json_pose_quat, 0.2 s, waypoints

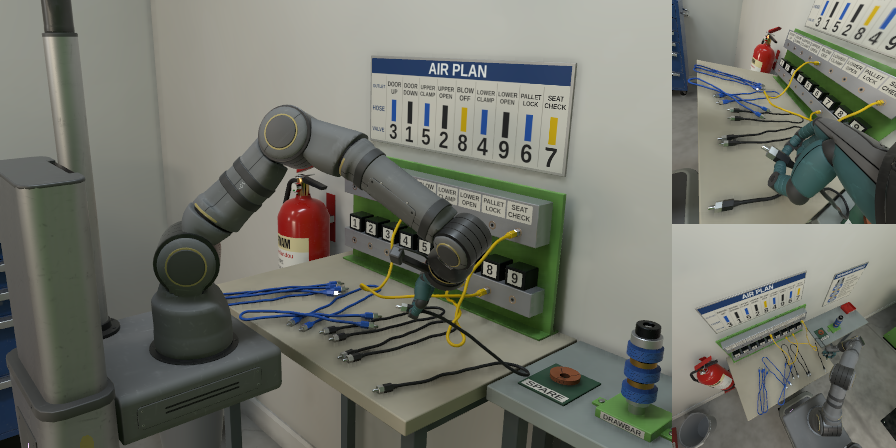R 342 -240 980, -21 29 -93, 78 62 2, 1, tips 15 29 89, 16 47 90, 5 38 53. Base. Camera -359 -955 1426, 58 76 -28, 80 -60 0
{"arm": {"position": [0.342, -0.240, 0.980], "rotation": [0.163, -0.424, -0.886, -0.088], "gripper": 0.001, "thumb": [0.015, 0.029, 0.089], "index": [0.016, 0.047, 0.090], "middle": [0.005, 0.038, 0.053]}, "base": [0.000, 0.000, 0.000]}

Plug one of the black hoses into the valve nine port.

{"arm": {"position": [0.350, -0.246, 0.980], "rotation": [0.144, -0.581, -0.792, -0.123], "gripper": 0.000, "thumb": [0.019, 0.051, 0.074], "index": [0.021, 0.027, 0.074]}}
